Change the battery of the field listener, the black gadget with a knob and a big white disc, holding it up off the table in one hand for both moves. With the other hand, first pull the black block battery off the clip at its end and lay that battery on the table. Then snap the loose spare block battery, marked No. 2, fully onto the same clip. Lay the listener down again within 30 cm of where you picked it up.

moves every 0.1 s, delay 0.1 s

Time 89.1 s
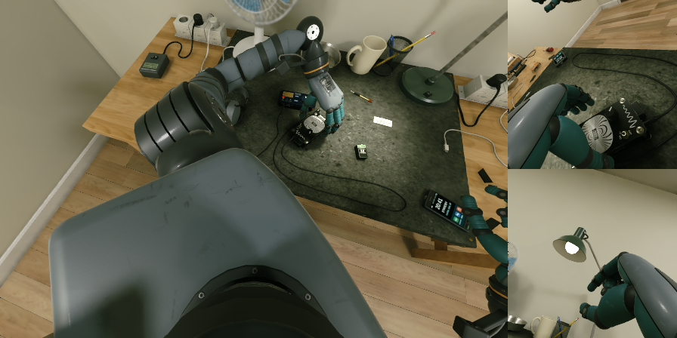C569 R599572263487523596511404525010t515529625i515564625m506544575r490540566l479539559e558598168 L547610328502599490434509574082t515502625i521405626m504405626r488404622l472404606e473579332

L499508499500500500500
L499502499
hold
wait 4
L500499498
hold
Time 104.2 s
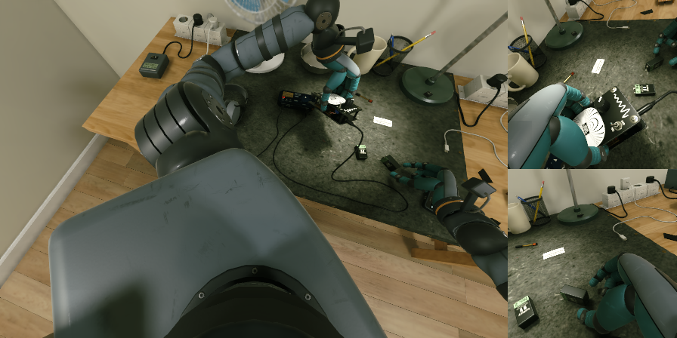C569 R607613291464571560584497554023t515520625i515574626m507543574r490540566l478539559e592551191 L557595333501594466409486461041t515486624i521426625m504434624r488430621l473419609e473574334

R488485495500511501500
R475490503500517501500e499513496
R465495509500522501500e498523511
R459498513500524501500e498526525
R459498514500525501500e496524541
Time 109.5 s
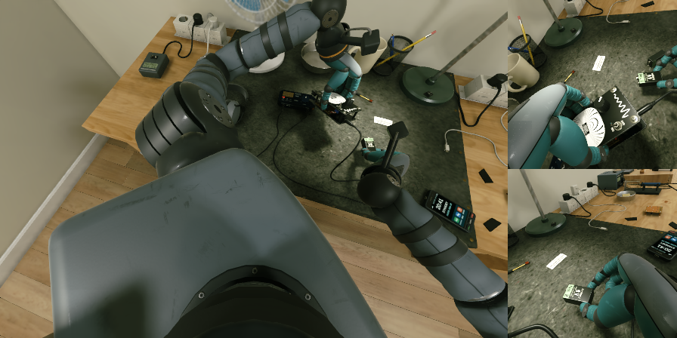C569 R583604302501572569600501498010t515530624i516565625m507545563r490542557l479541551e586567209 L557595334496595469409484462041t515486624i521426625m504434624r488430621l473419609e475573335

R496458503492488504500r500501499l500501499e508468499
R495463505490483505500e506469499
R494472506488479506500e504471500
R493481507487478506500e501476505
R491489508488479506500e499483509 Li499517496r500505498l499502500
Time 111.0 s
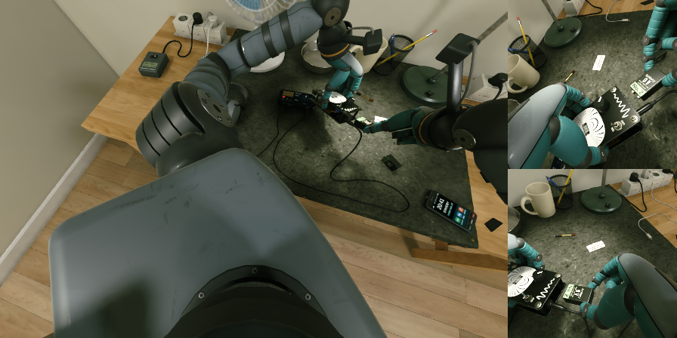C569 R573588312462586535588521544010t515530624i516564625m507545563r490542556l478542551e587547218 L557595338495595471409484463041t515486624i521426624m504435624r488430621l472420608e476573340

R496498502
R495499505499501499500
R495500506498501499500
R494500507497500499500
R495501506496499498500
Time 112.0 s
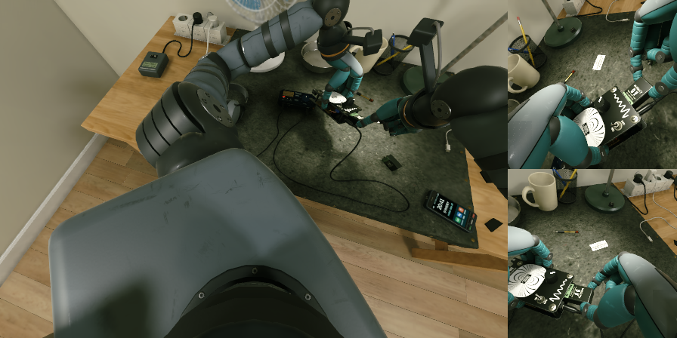C569 R570588317466591526588521542010t515530624i516564625m507545563r490542556l478542550e583544228 L557595338495595471409484463041t515486624i521426624m504435624r488430621l473420609e476573339

Ll501502500
Rt505533486r500501500
hold
hold
R499500498
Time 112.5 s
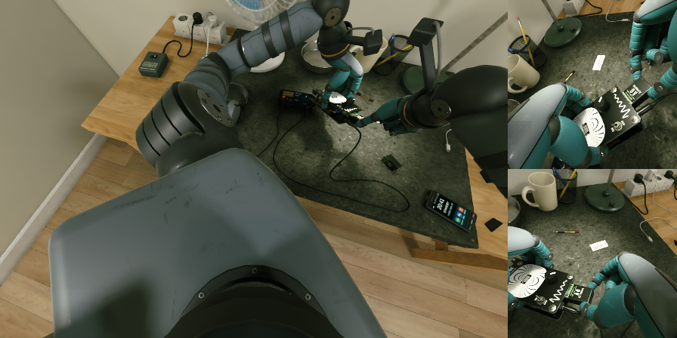C569 R570588317466591526588521542010t516530624i516565625m507545563r490543556l478542550e583544228 L557595338495595471409484463041t515486624i521426624m504434624r488430621l473419609e476573340

hold
hold
R498501501499499499500
R496502504498499499500
R495502506498499499500
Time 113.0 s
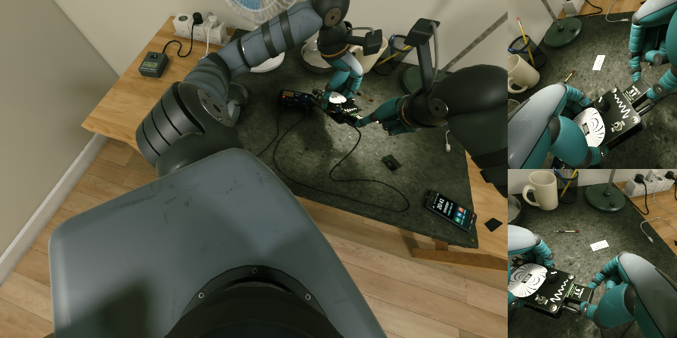C569 R569589317467591524588521543010t516530624i516565625m507545563r490543556l478542550e583544229 L557595338495595471409484463041t515487624i521426624m504434624r488430621l473419609e476573340

R494502507
R495502506
R496502504
R498501502 L500498499
R499501502 Lt500466493l499502500
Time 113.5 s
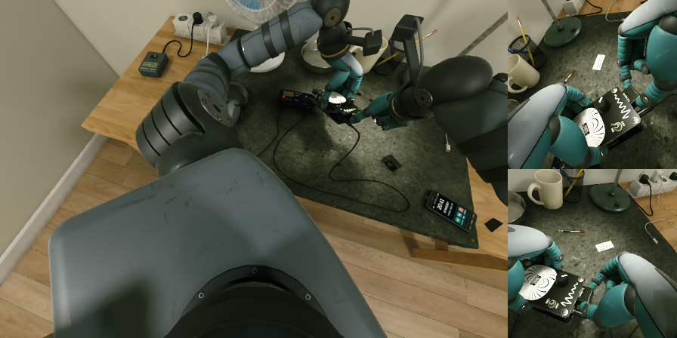C569 R568590321467592523588521543010t516530624i516565625m507545563r490543556l478542550e580544233 L557596338495596471408484463041t514487624i521426624m504434624r488430621l473419609e476573340

R498501501
R497500500
R496499499
hold
R498500500
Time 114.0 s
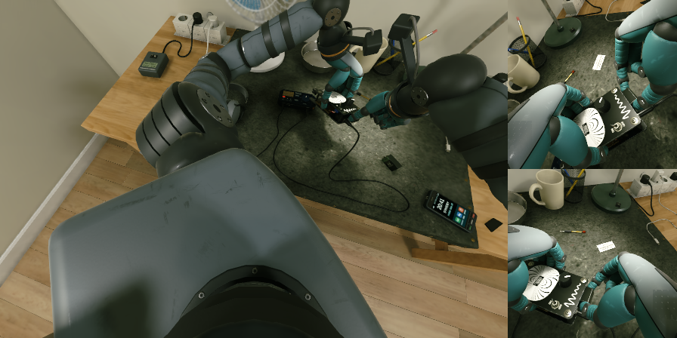C569 R567590322467592523588521543010t516530624i516565625m507545563r490543556l478542550e579544234 L557595338495595471408484463041t514487624i521426624m504434624r488430621l472419608e476573340

R499501500
R500501501 Lt501466493l500504500
hold
R499500500
R497500500
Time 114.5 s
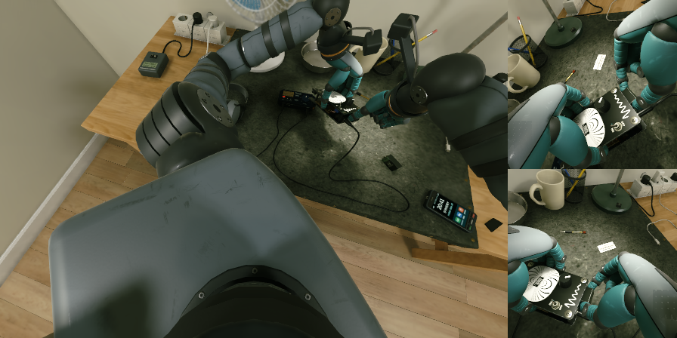C569 R567590323467592523588521543010t516530624i516565625m507545563r490543556l478542550e579544235 L557596338495596471409484463041t514487624i521426624m504434624r488430621l472420608e476573340

R496500499
R496500499
R498500500
hold
Lt502466493l500504501
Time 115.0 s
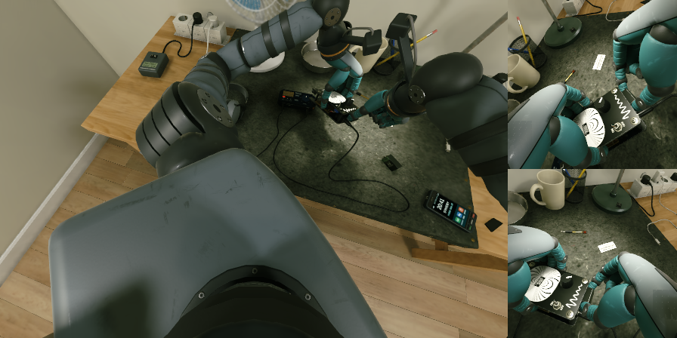C569 R567590323467592523588521543010t515530624i516565625m507545563r490543556l478542550e579544235 L557595338494596471408484463041t514487624i521426624m504435624r488430621l472419608e476573340

R498500500
hold
Ll500503500
hold
R499500499501500500500e500498500
R499499498502500501500
R499499498
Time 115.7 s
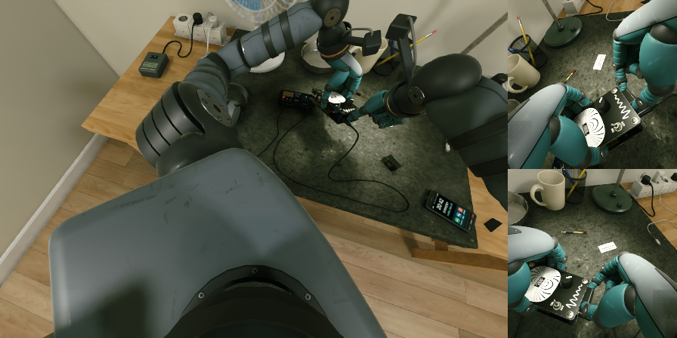C569 R567590323467591524588521543010t515530624i516565625m507545563r490543556l478542550e579544235 L557596338495596471409484463041t514487624i521426624m504435624r488430621l472419609e476573339

R500500497t504525491i504475490
R499499498501500500500t501509498i501491498
Rt499500500i499500500 Lt503466493l501503500
Rt499499500i499501500
R499500499t499498500i499501500
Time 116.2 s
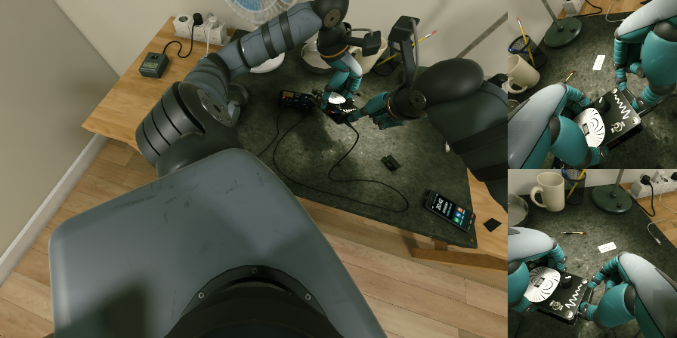C569 R567590319466591525587521544012t515529624i516567626m507545563r490543556l478542550e580544230 L557595334495595471409484462041t515487624i521426624m504435624r488430621l473419608e476573335

Rt500497500i500501499
Rt500492500i499503499m500499502r500499501l500499501
Ri499503499m500499505r500500503l501497503
Rt501491501i499503500m500498507r500499504l500499504
Rt501492501i499500500m500499507r500499503l501498504
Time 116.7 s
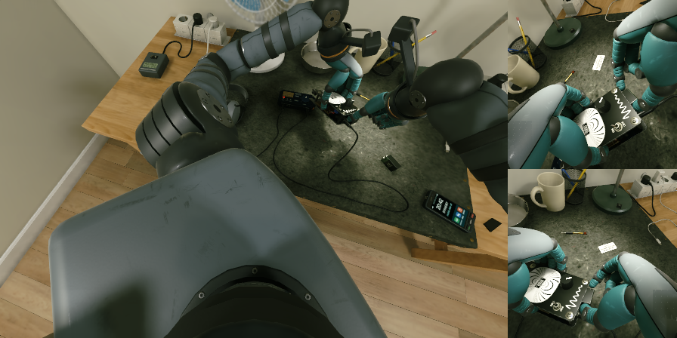C569 R567590319466591525587521544016t515527623i515571625m507544566r490543558l478540552e580544230 L557595334495595471409484463041t515487624i521426624m504435624r488430621l473419608e476573335

R499499498t501492501i500499500m500500506r500497504l500499505
R500498495t501492501r500498504
R502496491t500492501r500498504l500500503
R506495488t499492501r500500502
R510496487r500500502l501500502
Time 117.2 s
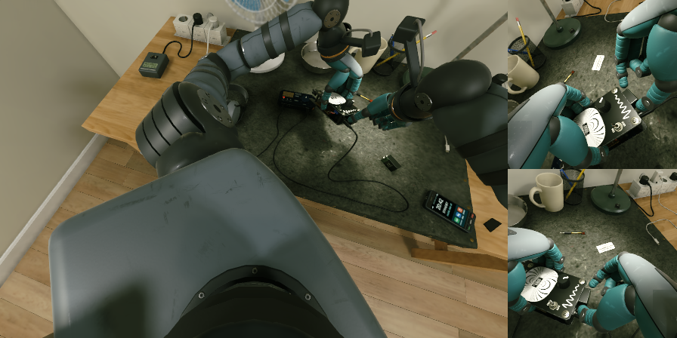C569 R568589317466591525587521544020t517522624i515571625m507544573r490540564l478539558e581544229 L557595334495595471409484463041t515487624i522426624m504435624r488430621l473420608e476573335

R514500492t499500500
R515504499t500504500
R511508504t500506500m500500501
R506509505
R501507505
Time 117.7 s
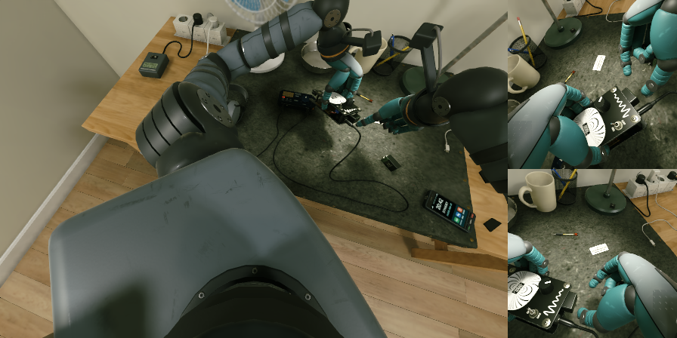C569 R574591316466591524587521544020t516522625i515571625m507543574r490540566l479539560e583545226 L557595334495595471409484462041t516487624i521426624m504435624r488430621l473420608e476573335

R497503505
R496501505
R497500504
R497500503t501500500
R497500502
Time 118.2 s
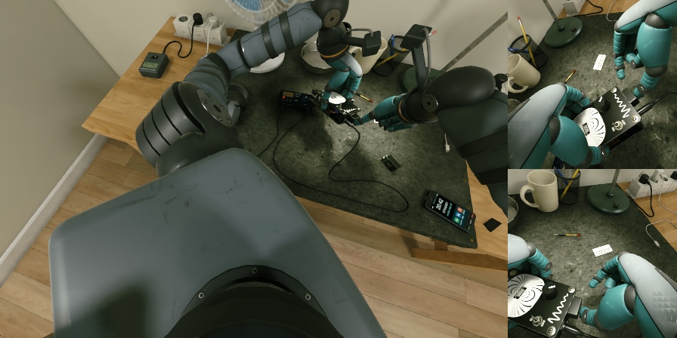C569 R574593319466591524587521544019t512523624i515571625m507543574r490540566l479539560e581546229 L557596335495596471409484462041t516487624i521426624m504435624r488430621l473420608e476573335

Rt504500500
R498500500t505501500
hold
Rt507503499
Rt507504499
R500499498
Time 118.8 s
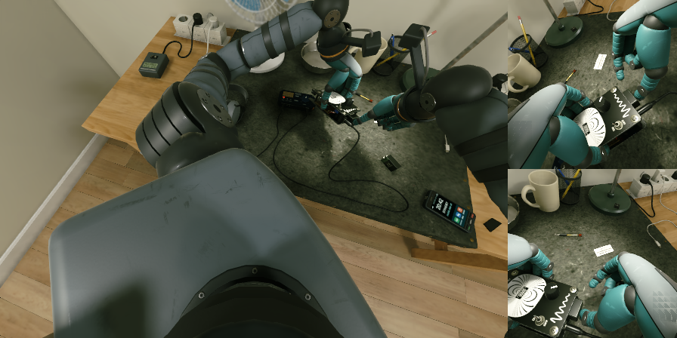C569 R573593320466591524587521544021t512521624i515571625m507543574r490540566l479539560e581546230 L557596335495596471409483461041t516487624i521426624m504435624r488430621l473420608e476573335

R502497495t508505500
R504493492t507505500 Lt500466492i500517496r500504499l500503500
R505489489
R506484488t501502500e506490492
R506480487t497499500e505488491
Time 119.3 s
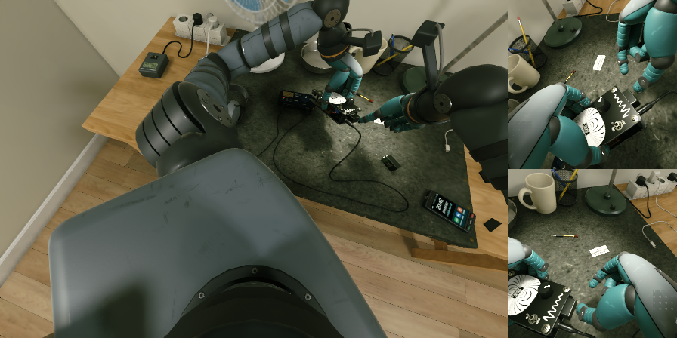C569 R575590316466591525587521544017t520525624i515571625m507543574r490540566l479539560e583545227 L557595334495595471409484462041t516487624i521426624m504435624r488430621l473420608e476573335

R505481489t496498500e503489494
R504486492t496498500
R502492496
hold
hold
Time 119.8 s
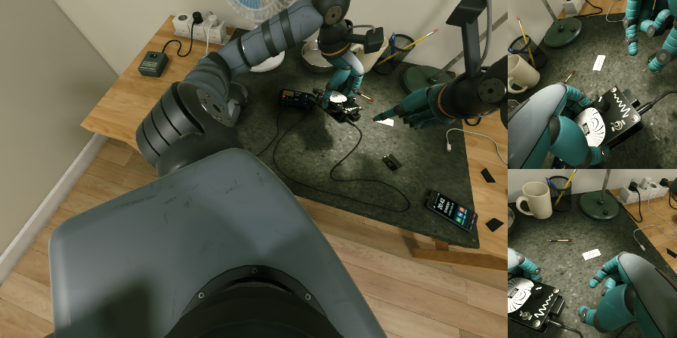C569 R578582317466591525588520543018t515524624i515571625m507543574r490540566l479539560e584540226 L557595338495595471409484463041t516486624i521426624m504435624r488430621l473420608e477573340

R499500498 Lt499466493l501504500
R500499497
R501497494 L499500498500503499500
R503493489 L498501497501507498500
R506487481 L497502495502512498500
R509483475 L496503494503517497500
R510481472 L495504493503521495500
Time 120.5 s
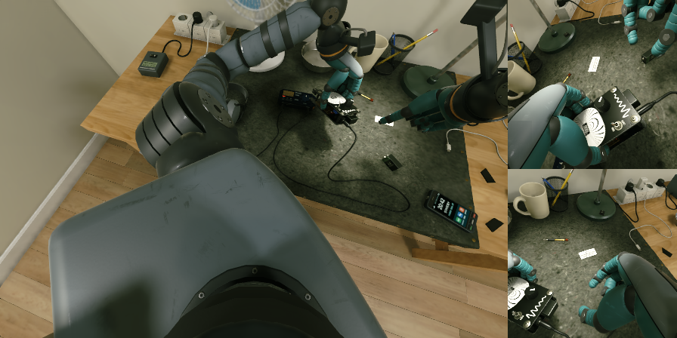C569 R579579312467591525588521543018t515524624i515571625m507543574r490540566l479539560e585539222 L556596337494596473405486473041t516487624i522426624m504435624r488430621l473420608e476573339

R509482473 L494505493503524495500
R507486479 L493506493503526495500
R504491486 L493506492504526494500
R502495493 L493506492504526495500
L493506492504526495500
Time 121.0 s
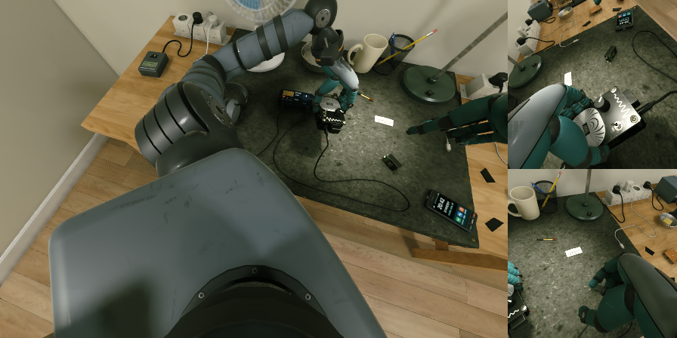C569 R584571301467591525588520543018t515524624i515571625m507543574r490540566l479539560e589536212 L553599334493598482402496517041t516487624i522426624m504435624r488430621l473420608e473575339

L494506492503526495500
L494506492503525495500
L494506492504525495500t498466492
L493507493504524495500
L494510494503520496500
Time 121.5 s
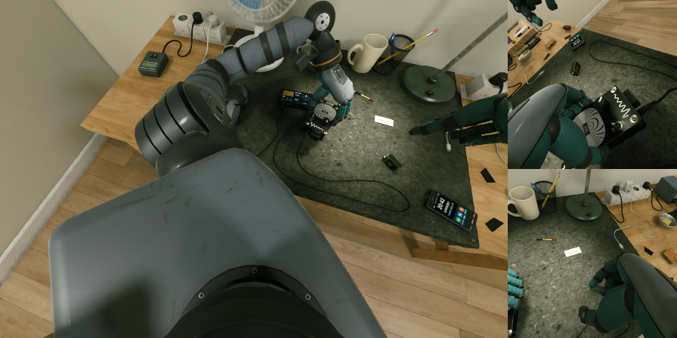C569 R584571300466591525588521543018t515524624i515571625m507543574r490540566l479539560e589536211 L550603331496600492421502561041t516487624i522426624m504435624r488430621l473420608e475576338

L495514495502516497500
L497516496501510498500
L498517498501505499500
L499514498
L499511498
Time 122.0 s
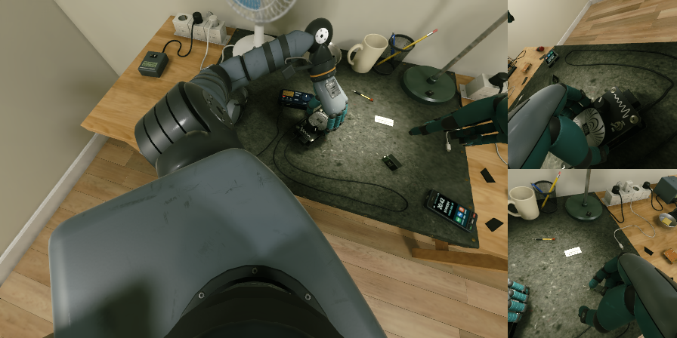C569 R584571300466591525588521543018t515524624i515571625m507543574r490540566l479539560e589536211 L549611330500600496439503579041t515487624i522426624m504435624r488430621l473420608e476579337

L500506499
L500503499
hold
hold
L499499499
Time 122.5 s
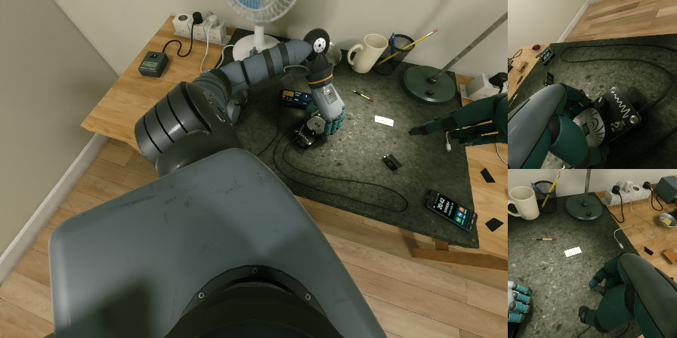C569 R584571300466591525588521543018t515524624i515571625m507543574r490540566l479539560e589536211 L549615329500600496439503579041t515487624i522426624m504435624r488430621l473420608e475580336

hold
Lt499474495i500512498m500501502l500503500
L499499499t499491499i500504500m500501501r500501500l500501500
Lt500501500i500499500m500500501r500499500l500499500
Li500499500m500498500r500498500l500498500
Lt500500501i500498500m500497501r500497500l500497500
Lt500499500i500498500m500496501r500497500l500497500
Lt500503500i500494500m500491501r500493500l501496500
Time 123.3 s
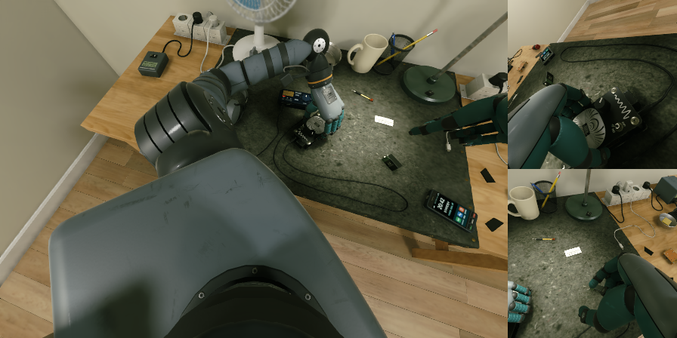C569 R584571300466591525588521543018t515524624i515571625m507543574r490540566l479539560e589536211 L549615330500600496439503579047t515491624i522424624m504434623r487428621l473418608e475580336

Lt500509500i500487501m500479502r500486501l500491500
Lt500511500i499487501m500477501r500485501
Lt500506500i499493500m500485500
Lt500499500m500495500
Lt500495500i500501500
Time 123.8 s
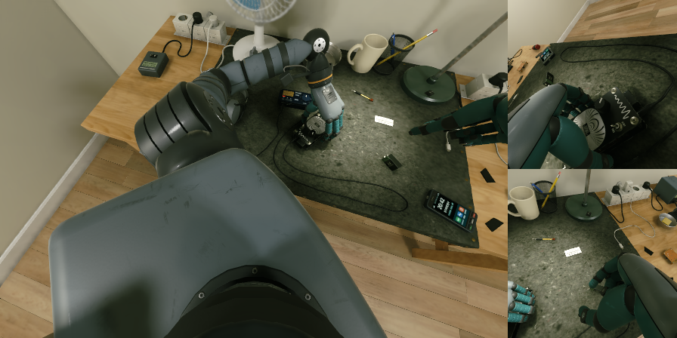C569 R584571300466591525588521543018t515524624i515571625m507543574r490540566l479539560e589536211 L549615330500600496439503579074t515499624i521411625m504410625r487411622l473408608e475580336

Lt500500501i500496500m500497500r500495500l500497499
L499497499t500503500i500495500m500496500r500494500l500496498
L499494499i500496500m500496500
L500487499
L499480499
L496471500l499497499
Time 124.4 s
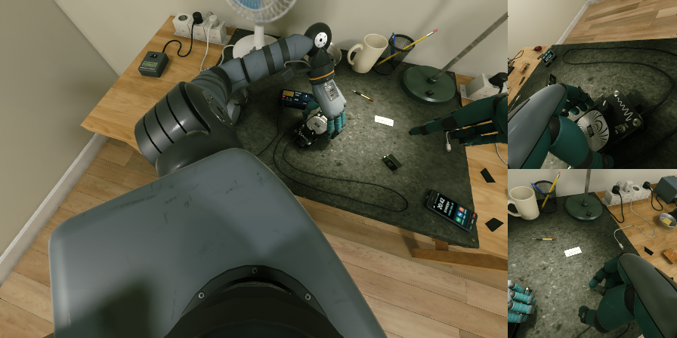C569 R584571300466591525588521543018t515524624i515571625m507543574r490540566l479539560e589536211 L549611330500600496439503579080t515501624i521406625m504406625r487405622l473408608e476579337

L492465500
L488462502
L486463503
L488470503
L491480501
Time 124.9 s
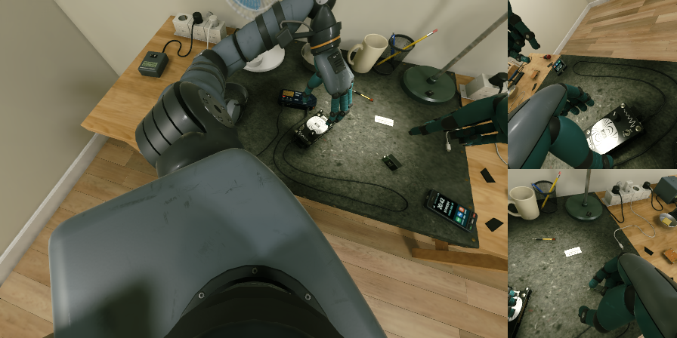C569 R584571300466591525588521543018t515524624i515571625m507543574r490540566l479539560e589536211 L543592331500600497439503579080t515501624i521406625m504406625r487405622l472405607e474572340

L495491500
L498497499
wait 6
L500500498
hold
hold
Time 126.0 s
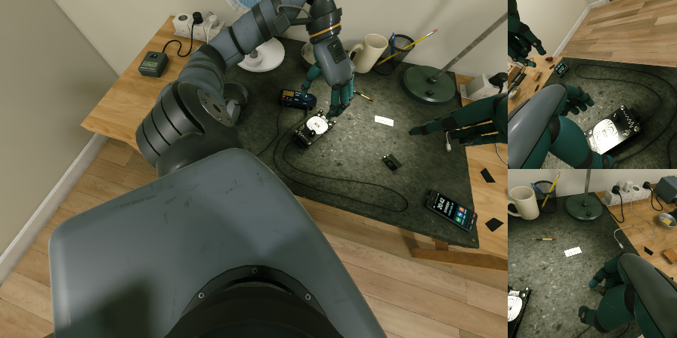C569 R584571300466591525588521543018t515524624i515571625m507543574r490540566l479539560e589536211 L542589332500600496439503579080t515501624i521406625m504406625r487405622l472405607e474570341

hold
hold
hold
hold
hold
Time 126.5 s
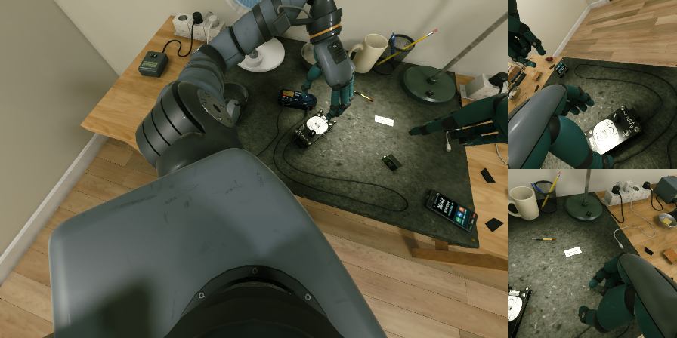C569 R584571300466591525588521543018t515524624i515571625m507543574r490540566l479539560e589536211 L542589332500600496439503579080t515501624i521406625m504406625r487405622l472405607e474570341

hold
hold
hold
hold
hold
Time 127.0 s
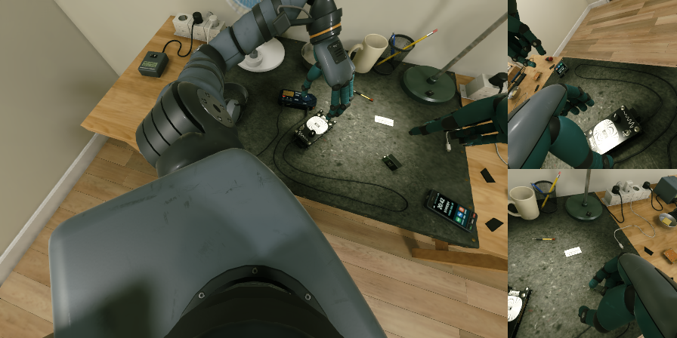C569 R584571300466591525588521543018t515524624i515571625m507543574r490540566l479539560e589536211 L542589332500600496439503579080t515501624i521406625m504406625r487405622l472405607e474570341

done
